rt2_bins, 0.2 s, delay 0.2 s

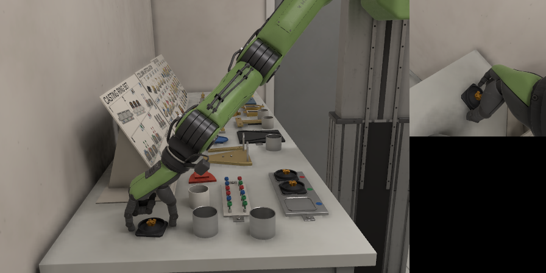R 417 -609 15, -13 -3 -99, 25 -97 0, 47, tips 15 4 125, 15 89 126, 6 44 74, -10 40 66. Base. Camera 1091 -408 406, -95 -11 -28, -11 99 -4

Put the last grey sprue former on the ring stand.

0 128 128 128 128 128 128 146 128 130 128 128 126 128 128 128 128 128 128 128 128 128 128
